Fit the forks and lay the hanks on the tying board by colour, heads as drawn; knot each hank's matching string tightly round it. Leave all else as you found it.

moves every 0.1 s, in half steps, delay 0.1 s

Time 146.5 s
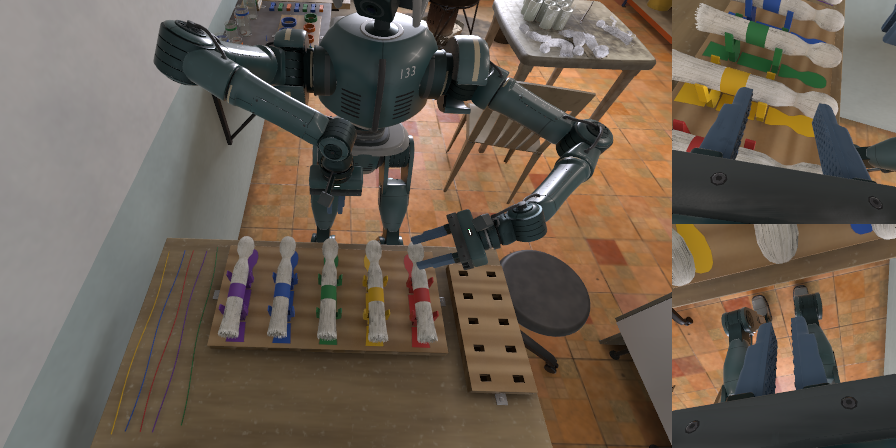C556 R502659368500600499400500503014e436579393 L543654335411545496496500600050e645629391

R390518499492500501500e403546564 L396512458499498522500
R390520499492500501500e402570569 L399510458499500522500
R390522499492500501500e409582576 L408508460497500520500
R388524498489500502500e419586587 L429506468498498516500
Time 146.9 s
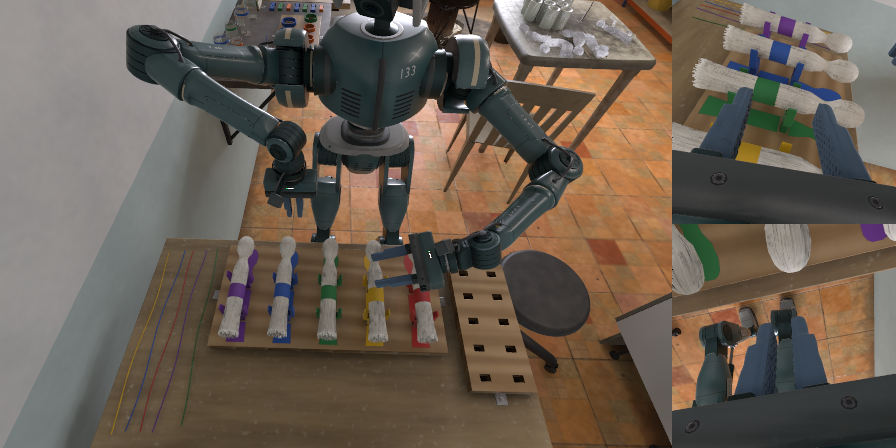C556 R478663368500600494400500503014e415589407 L521656326405530496496499600050e629638380

R390526499489500502500 L453504479499498512500
R391530498489500502500 L477502490
R394532497490500500500 L492502497
R391536498490502500500
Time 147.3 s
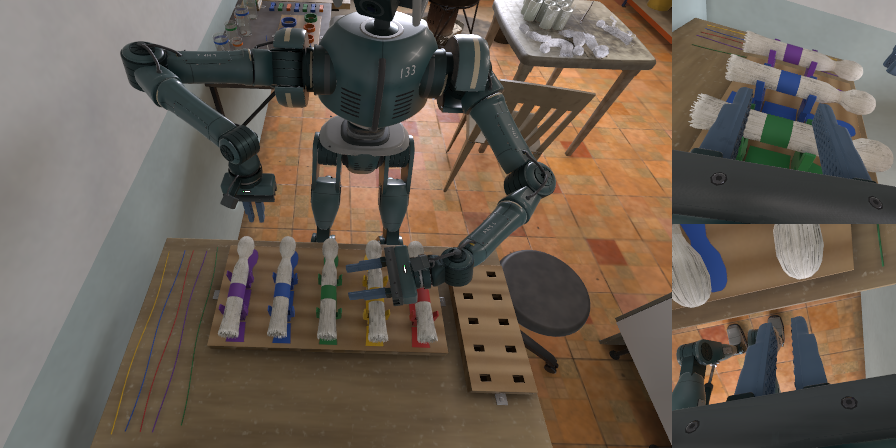C556 R454669367500599486400500503014e401605427 L510657321402521496495500600050e618644376

R393540499489502502500
R398544498490500503500
R404546497490500503500
R424542497492500501500
